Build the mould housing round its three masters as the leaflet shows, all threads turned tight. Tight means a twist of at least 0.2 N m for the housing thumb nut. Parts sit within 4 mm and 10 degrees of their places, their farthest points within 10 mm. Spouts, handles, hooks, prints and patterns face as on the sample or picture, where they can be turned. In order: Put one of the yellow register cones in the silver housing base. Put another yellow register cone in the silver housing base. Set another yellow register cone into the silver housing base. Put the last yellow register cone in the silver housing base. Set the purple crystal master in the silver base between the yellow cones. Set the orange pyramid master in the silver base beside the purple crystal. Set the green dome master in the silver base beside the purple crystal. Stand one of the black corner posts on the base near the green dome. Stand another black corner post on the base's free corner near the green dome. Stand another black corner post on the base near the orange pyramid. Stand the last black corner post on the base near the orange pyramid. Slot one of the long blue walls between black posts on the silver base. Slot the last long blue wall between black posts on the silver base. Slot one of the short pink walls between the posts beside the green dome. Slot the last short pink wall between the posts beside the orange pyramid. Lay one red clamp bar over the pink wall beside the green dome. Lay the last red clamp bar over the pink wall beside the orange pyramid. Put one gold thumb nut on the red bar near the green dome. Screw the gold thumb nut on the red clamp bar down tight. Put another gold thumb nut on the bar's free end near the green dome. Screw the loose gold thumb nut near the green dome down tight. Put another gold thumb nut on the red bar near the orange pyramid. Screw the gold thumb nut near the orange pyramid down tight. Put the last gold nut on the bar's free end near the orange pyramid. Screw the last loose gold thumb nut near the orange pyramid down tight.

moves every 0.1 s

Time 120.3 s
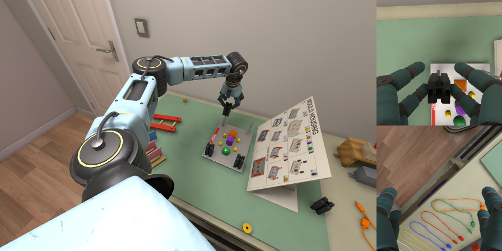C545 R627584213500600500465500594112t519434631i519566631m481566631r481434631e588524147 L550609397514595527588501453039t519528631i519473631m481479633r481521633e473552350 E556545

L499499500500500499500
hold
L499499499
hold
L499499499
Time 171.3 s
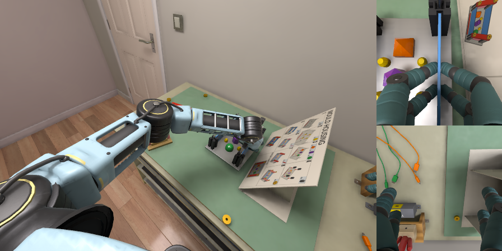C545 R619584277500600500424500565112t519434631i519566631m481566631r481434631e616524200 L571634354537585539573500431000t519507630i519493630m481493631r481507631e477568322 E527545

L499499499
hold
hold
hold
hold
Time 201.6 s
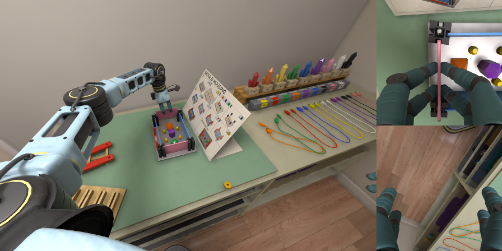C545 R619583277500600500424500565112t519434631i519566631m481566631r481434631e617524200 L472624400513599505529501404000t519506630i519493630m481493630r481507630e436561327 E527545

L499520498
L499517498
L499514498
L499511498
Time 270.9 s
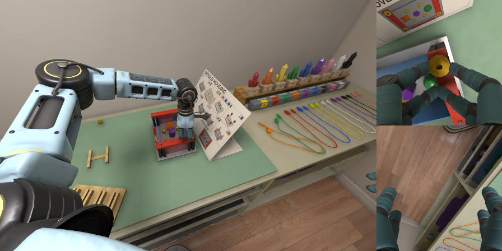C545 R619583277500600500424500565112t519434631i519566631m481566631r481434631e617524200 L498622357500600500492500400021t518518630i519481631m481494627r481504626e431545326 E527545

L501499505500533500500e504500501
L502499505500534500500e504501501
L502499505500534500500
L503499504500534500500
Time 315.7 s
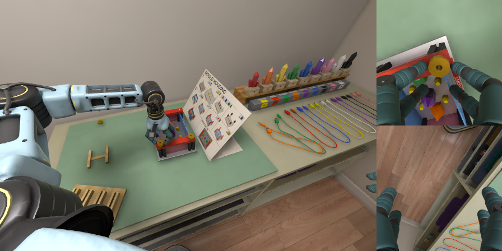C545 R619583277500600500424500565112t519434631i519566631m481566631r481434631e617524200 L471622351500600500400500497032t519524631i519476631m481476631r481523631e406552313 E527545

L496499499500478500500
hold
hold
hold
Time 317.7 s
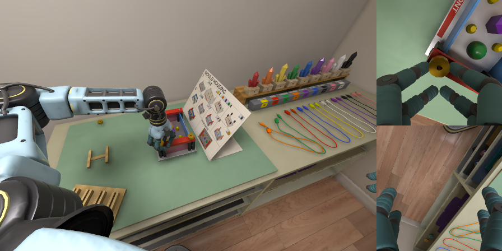C545 R619583277500600500424500565112t519434631i519566631m481566631r481434631e617524200 L474622343500600499574500567023t518519631i519480631m481491628r481509628e406552313 E527545

L490499494500568500500
L489499496500567500500
L488500498500567500500
L488500500501568499500e494499493
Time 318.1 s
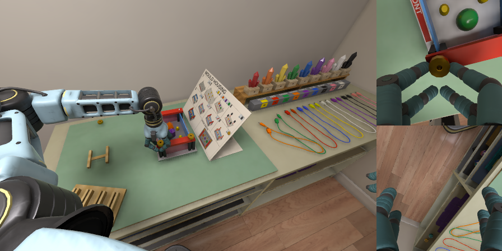C545 R619583277500600500424500565112t519434631i519566631m481566631r481434631e617524200 L471622342500600499600500490023t518520631i519480631m481491628r481509628e403553310 E527545

L489499503500568499500
L490499505500568500500
L492500507500567500500
L493499508501567500500
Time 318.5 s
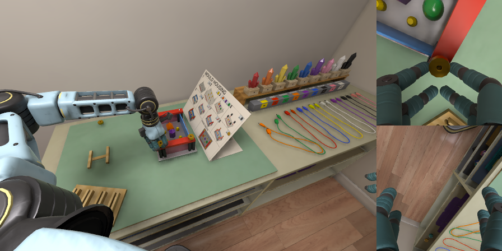C545 R619584277500600500424500565112t519434631i519566631m481566631r481434631e617524201 L468623343500600499567499426023t518520631i519480631m481491628r481509628e401553309 E527545

L495499509501568499500
L497499510501568500500
Re499500501 L500499510500568500500e505497505
L503499510500568500500e507496507
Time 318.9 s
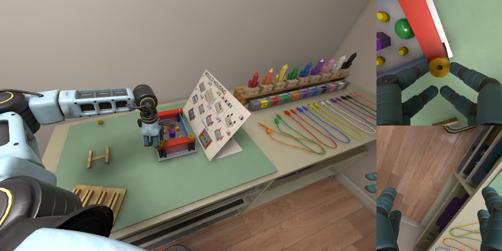C545 R619584277500600500424500565112t519434631i519566631m481566631r481434631e617524200 L467623347500600500490500400023t518520631i519480631m481491628r481509628e402554309 E527545

L505499509500568500500e509496508
L506499507500564500500
L505499504500544500500t501493498i499512496
L502499501500522500500i499512496
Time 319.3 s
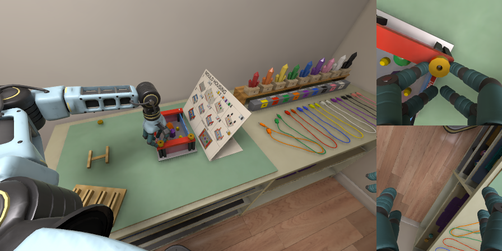C545 R619583277500600500424500565112t519434631i519566631m481566631r481434631e617524200 L468622350500600499423499436023t519520631i519480631m481491628r481509628e404552311 E527545

Li499512496
Li499512496
Li498512496
Lt500495498i499509497
L500499498500499500500t500498499i500503499
L500499498501495500500t500501500i500499500m500499500r500501500
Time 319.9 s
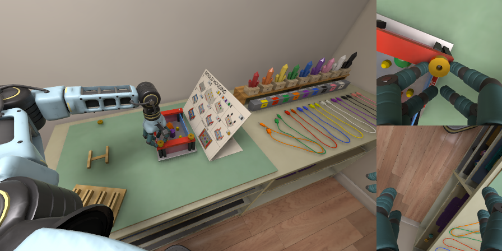C545 R619583277500600500424500565112t519434631i519566631m481566631r481434631e617524200 L468622350500600499421500438024t519520631i519480631m481491628r481509628e404552311 E527545

L498499496501476500500t500503500i500497500m500497500r500503500
L496499493500456499500t500504500i500496500m500495500r500505500
L495499490500441499500
L495499489500435500500i500499500m500494501r500506501
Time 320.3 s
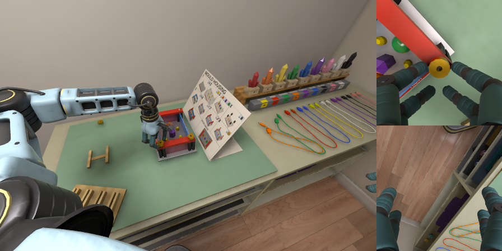C545 R619583277500600500424500565112t519434631i519566631m481566631r481434631e617524200 L467622349501600500455500411032t519524631i519476631m481487628r481513628e402553310 E527545

L497500488500433500500t500499500m500493502r500507502
L500500489500432500500t500499501m500492503r500508503e498499497
L502500489500432500500r500507502e499498498
L504499489500432500500m500496502e502497501
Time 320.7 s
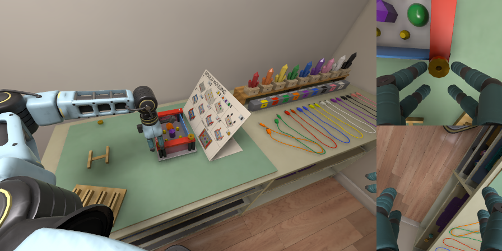C545 R619583277500600500424500565112t519434631i519566631m481566631r481434631e617524200 L467623345500600500536500407031t519523632i519476631m481479630r481520630e401553308 E527545

L506499490500432500500m500497501r500503501
L508499492500432499500
L509500494500433499500t500500499
L510500496500433499500
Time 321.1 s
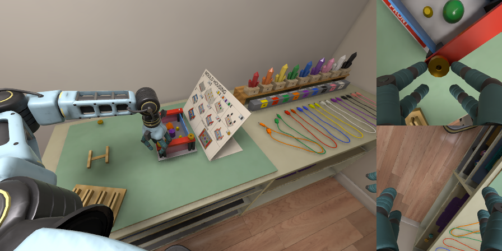C545 R619583277500600500424500565112t519434631i519566631m481566631r481434631e617524200 L470622342500600500596500474031t519523631i519476631m481477631r481523631e402553309 E527545

L511499498500432500500
L511500500500432500500e511497509
L510499503500432500500e510496509
L509499505500432499500e510496508
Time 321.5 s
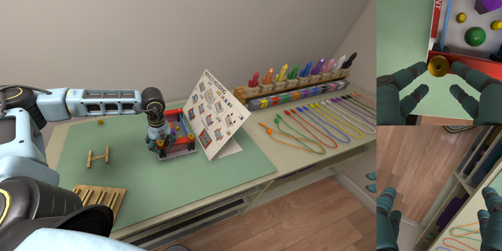C545 R619583277500600500424500565112t519434631i519566631m481566631r481434631e617524200 L474622342500600500584500554031t519523631i519476631m481477631r481523631e405552312 E527545

L507499506500432499500
L506500508500433500500
L504500509500433500500
L501500510500433500500
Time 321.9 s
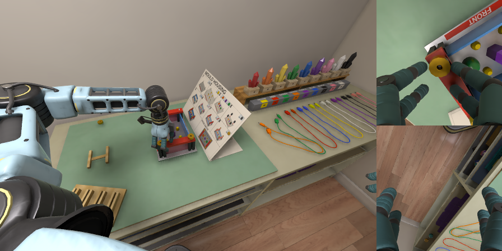C545 R619583277500600500424500565112t519434631i519566631m481566631r481434631e617524200 L476622346500600500516500599031t519523631i519476631m481477631r481523631e407552314 E527545

L499499510500432499500e505499503
L497499510500432499500e503498502
L495499509500432500500e501499501
L493499508500433500500
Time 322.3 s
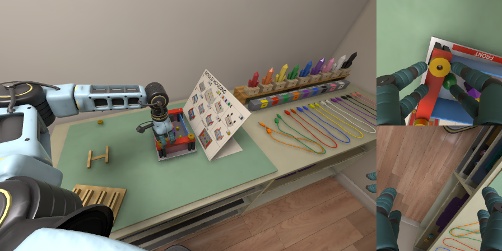C545 R619583277500600500424500565112t519434631i519566631m481566631r481434631e617524200 L475622349500600500438500578031t519523631i519476631m481477631r481523631e408552315 E527545

L491500506500433500500
L490500505500433500500
L489500502500432500500e496499496
L489499500500436500500
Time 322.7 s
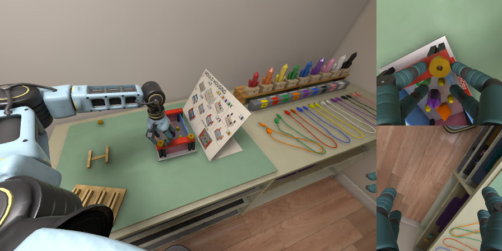C545 R619583277500600500424500565112t519434631i519566631m481566631r481434631e617524200 L472622351500600500400500507031t519523631i519476631m481477631r481523631e407552313 E527545

L492499499500455500500
hold
hold
hold
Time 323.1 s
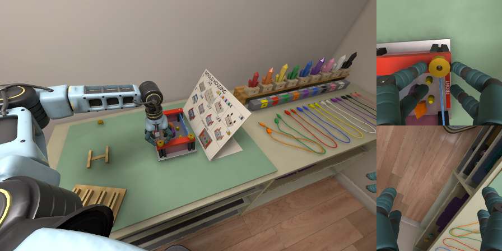C545 R619583277500600500424500565112t519434631i519566631m481566631r481434631e617524200 L470622351500600500403500477031t519523631i519476631m481477631r481523631e406552312 E527545

hold
Lt500496500i500506500m500505500r500495500
L501500499500506500500
L504500499500526500500t500496500m500505500r500495500
L507500499500548500500t500501500i500501500m500505500r500495500
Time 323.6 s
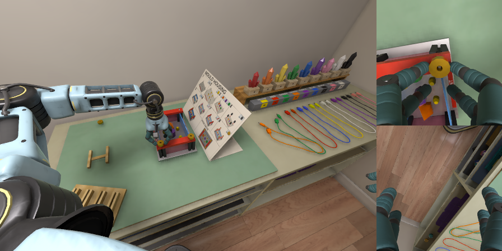C545 R619583277500600500424500565112t519434631i519566631m481566631r481434631e617524200 L471622351500600500400500495025t519521631i519479632m481482631r481519631e406552313 E527545

L510500497501564500500m500505500r500495500
L510500495501570500500t500490497i500516494m500513495r500487495e506497504
L509500492500572500500t500480492i500530486m500525487r500475487
L508499491500573500500t499473488i500539477m500532479r500468479
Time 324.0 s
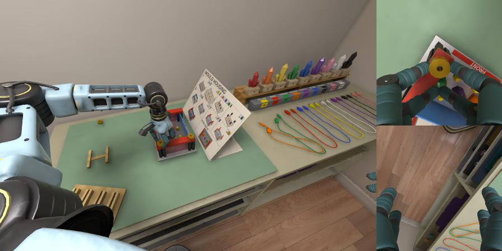C545 R619583277500600500424500565112t519434631i519566631m481566631r481434631e617524200 L474622350500600500423500564023t519520631i519481631m481494627r481506627e408552314 E527545

L506499489500573500500m500524484r500476484
L504499488500573500500t500474488i500539477
L501499487500573500500e498497498
L499499487500573500500
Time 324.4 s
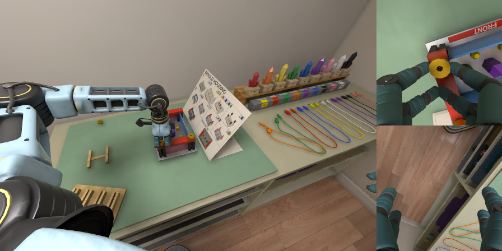C545 R619583277500600500424500565112t519434631i519566631m481566631r481434631e617524200 L476622346500600500514500599021t519519630i519482631m481495626r481505626e408552314 E527545

L496499488500573500500
L494499489500572500500
L491499491501572500500
L490499492501573500500
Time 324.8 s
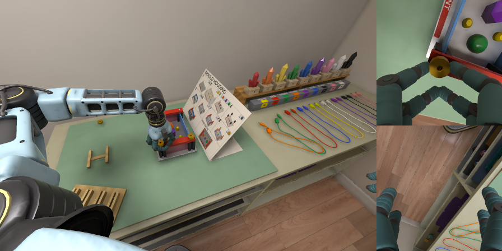C545 R619583277500600500424500565112t519434631i519566631m481566631r481434631e617524200 L474622343500600500580500561021t519519630i519482631m481495626r481505626e405552312 E527545

L489499495500573501500
L488499497500573501500e494499493
L488499500500573500500e494498494
L489499502500573500500
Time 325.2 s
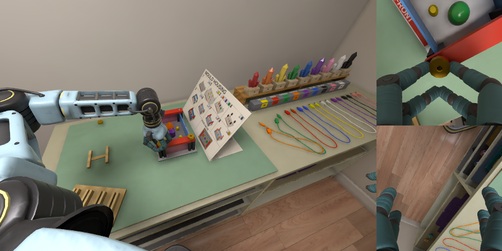C545 R619583277500600500424500565112t519434631i519566631m481566631r481434631e617524200 L470623342500600500597500475021t519519630i519482631m481495626r481505626e402553309 E527545

L490498505500573500500
L492499507500573500500
L494499509500573500500
L496499509501573500500
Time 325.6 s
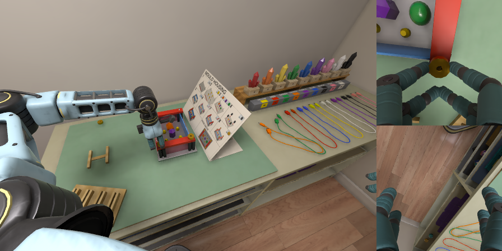C545 R619583277500600500424500565112t519434631i519566631m481566631r481434631e617524200 L467623345500600500530500405021t519519630i519481631m481495626r481505626e401553308 E527545

Re500500502 L499498510501573500500e504497504
L501498510500570500500e506496506
L502498507500556500500e507496506
L502499505500541500500
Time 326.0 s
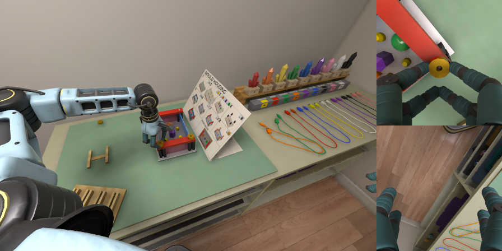C545 R619583277500600500424500565112t519434631i519566631m481566631r481434631e617524200 L467623348500600500454500411021t519519630i519481631m481495626r481505626e402552309 E527545

L502499503501530500500
L502498502500526500500
L502498502500524500500
L502499501500523500500
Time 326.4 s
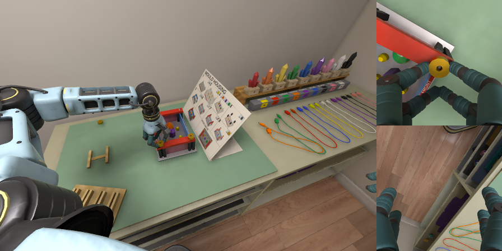C545 R619583277500600500424500565112t519434631i519566631m481566631r481434631e617524200 L468623350500600500428500431021t519519630i519481631m481495626r481505626e403552310 E527545

L502499500500516500500
hold
L500498499
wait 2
Lt499487495i500522491m500512493r500488493
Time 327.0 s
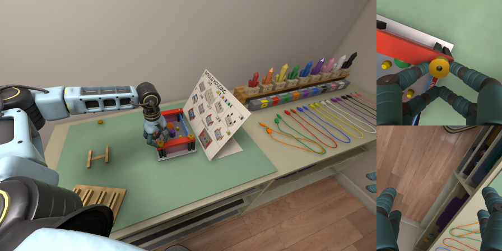C545 R619583277500600500424500565112t519434631i519566631m481566631r481434631e617524200 L468623350500600500421500439021t519519630i519481631m481495626r481505626e404552311 E527545

Lt500499500i500499500m500501500r500501500
Lt500502500i500498500m500498500r500502500
Lt500504500i500496500m500496500r500504500
Lt500504500m500496500
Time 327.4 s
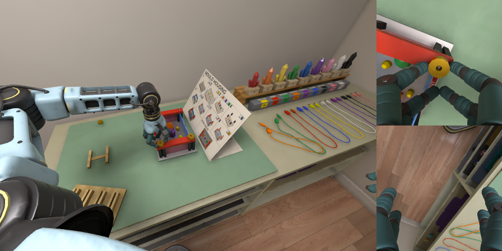C545 R619583277500600500424500565112t519434631i519566631m481566631r481434631e617524200 L468622350500600500421500439028t519521631i519478632m481493627r481508627e404552311 E527545

hold
Lt500499500m500491502r500508502
Lt500499500m500489503r500511503
L498500498500487500500m500489503r500511503
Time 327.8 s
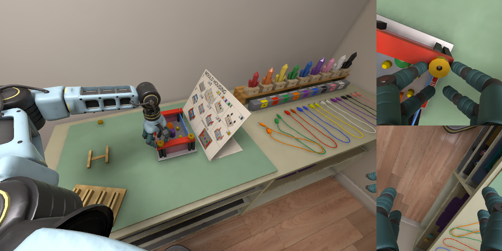C545 R619583277500600500424500565112t519434631i519566631m481566631r481434631e617524200 L468622350500600500421500439030t519523631i519476632m481485628r481515628e404552311 E527545

L495500495500464500500t499501501r500508503
L494499491500444500500m500495502r500505502
L494499489500434500500m500497501
L496499488500431500500
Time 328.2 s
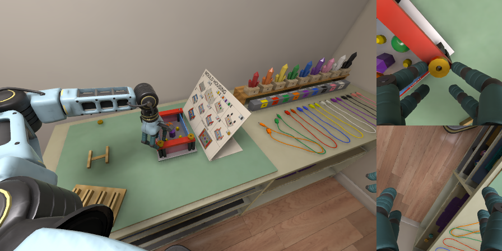C545 R619583277500600500424500565112t519434631i519566631m481566631r481434631e617524200 L467622348500600500466500406032t518524631i519476632m481477631r481522631e402553309 E527545

L498499488500431500500e497499496
L501499488500431500500r500501500e499497497
L504499489500430500500
L506499490500430500500
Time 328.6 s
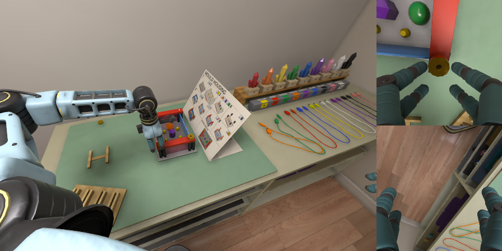C545 R619584277500600500424500565112t519434631i519566631m481566631r481434631e617524200 L467623344500600500549500413032t518524632i519476632m481477631r481523631e401553308 E527545

L508499491500430500500
L509500493500431500500
L510500495500430500500
L509500497501443500500
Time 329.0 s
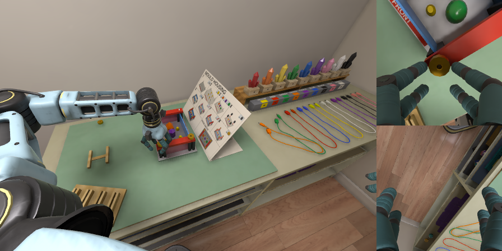C545 R619583277500600500424500565112t519434631i519566631m481566631r481434631e617524200 L470622342500600500595500469032t518524632i519476632m481477631r481524631e402553310 E527545

L505499499501466500500e505497504
L502500499
hold
hold
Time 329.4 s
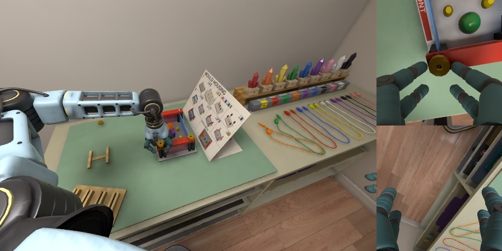C545 R619584277500600500424500565112t519434631i519566631m481566631r481434631e617524200 L472623341500600500600500510032t518524632i519476632m481477631r481524631e403553311 E527545

hold
Lt500494499i500506499m500504500r500495500
hold
Lt500494499i500506499m500504500
Lt501500500i500501500m500504500r500495500
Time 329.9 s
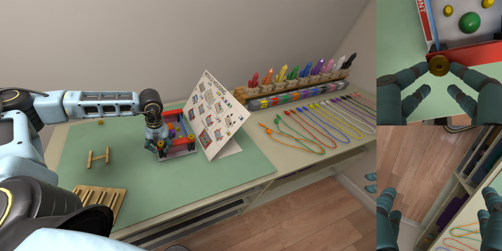C545 R619584277500600500424500565112t519434631i519566631m481566631r481434631e617524200 L472623342500600500600500510025t518520631i519479631m481480631r481519631e403553310 E527545

Lt500501500m500504500r500495500
Lm500504500
Lt500494498i500508497m500506498r500494498
Lt500484494i500523491m500520491r500481491
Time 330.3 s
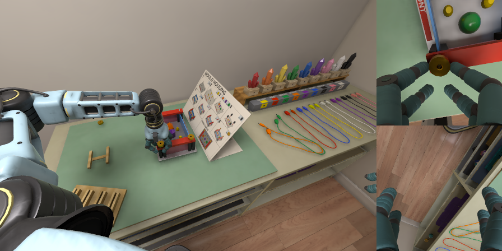C545 R619584277500600500424500565112t519434631i519566631m481566631r481434631e617524200 L472623342500600500600500510025t518521631i519480631m481485631r481514631e403553310 E527545

Lt500476489i500535481m500530482r500470481
Lt500474488i500538478m500528481r500472481
Li500538478m500524484r500476484
Lm500523485
Le499505500
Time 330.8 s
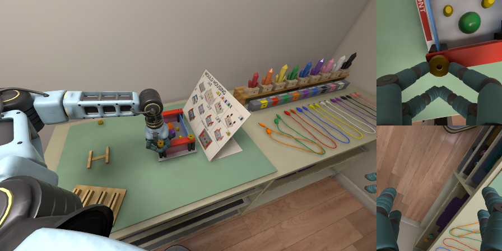C545 R619584277500600500424500565112t519434631i519566631m481566631r481434631e617524200 L472623341499600500600500509021t518518630i519481631m481495626r481505626e403553310 E527545

L498499499500506499500
L496499500500517499500
L495499501500526499500
L494499501500531500500
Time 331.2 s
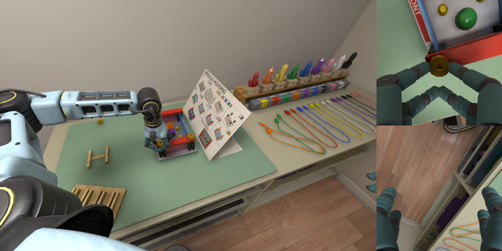C545 R619583277500600500424500565112t519434631i519566631m481566631r481434631e617524200 L471622342500600500600500493021t518518630i519481631m481495626r481505626e402554310 E527545

L494499502500533500500
L494500502500534500500
L495499503500534500500
L495499503500534500500
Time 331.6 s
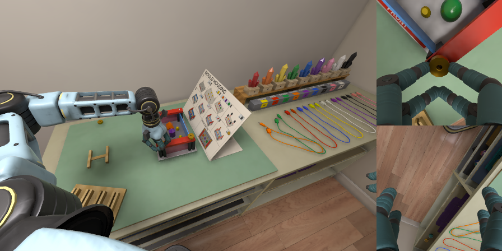C545 R619583277500600500424500565112t519434631i519566631m481566631r481434631e617524201 L469622342500600500589500454021t518518630i519481631m481495626r481505626e401554309 E527545

L495499504500534500500
L496499504500534499500
L496499505500534499500
L497499505500533500500
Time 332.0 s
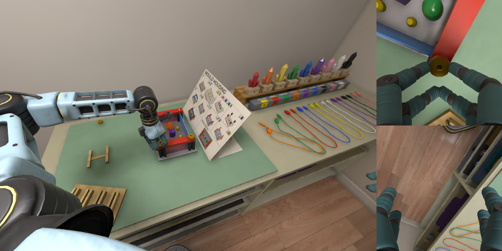C545 R619583277500600500424500565112t519434631i519566631m481566631r481434631e617524201 L468622344500600499562499422021t519519630i519482631m481495626r481505626e401554308 E527545

L497499505501533500500
L498499505501534500500
L498500505500530499500
L499499504500523500500
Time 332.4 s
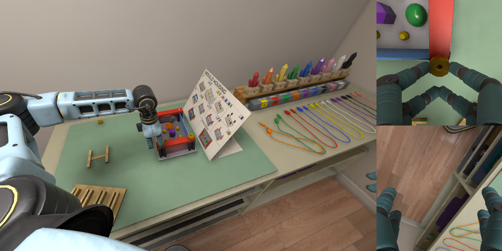C545 R619583277500600500424500565112t519434631i519566631m481566631r481434631e617524201 L467622345500600500527500404021t519519630i519482631m481495626r481505626e401555308 E527545

L500499498500494500500
hold
hold
hold
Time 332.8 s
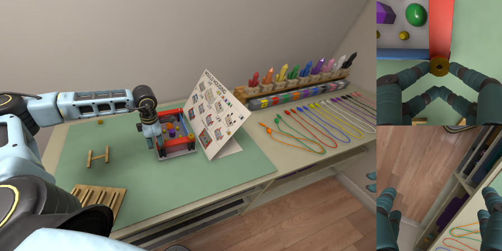C545 R619583277500600500424500565112t519434631i519566631m481566631r481434631e617524200 L467622345500600500532500405021t519519630i519482631m481495626r481505626e401555308 E527545

hold
L500500502500513500500
L500500504500525500500
L500500505501534500500
